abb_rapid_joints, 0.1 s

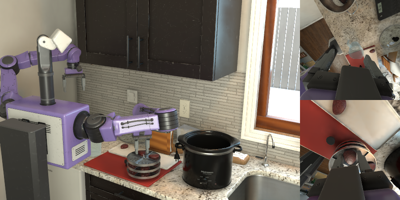R joints 116 68 57 123 -59 -94 40, 419 -268 1019, 0 0 -100, 64 -77 0, 45. L joints 142 41 60 93 87 119 -126, 481 202 1276, 0 0 -100, 77 -64 0, 94. Torso joints 838. Base. Camera -1100 -1089 1780, 86 44 -27, 46 -89 1
T_ROB_R: MoveAbsJ [116.2,68.4,57.1,123.3,-58.5,-93.5,40.0], vmax, fine, tool0;
T_ROB_R: g_MoveTo 45.1;
T_ROB_L: MoveAbsJ [142.0,40.6,60.3,93.0,87.2,118.8,-126.1], vmax, fine, tool0;
T_ROB_L: g_MoveTo 94.0;
Set_torso [837.7];
Set_base [0.0,0.0,0.0];

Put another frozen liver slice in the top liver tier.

T_ROB_R: MoveAbsJ [117.1,64.6,59.3,121.0,-54.8,-94.7,44.3], vmax, fine, tool0;
T_ROB_R: g_MoveTo 52.1;
T_ROB_L: MoveAbsJ [142.0,40.6,60.2,92.9,87.2,118.9,-126.2], vmax, fine, tool0;
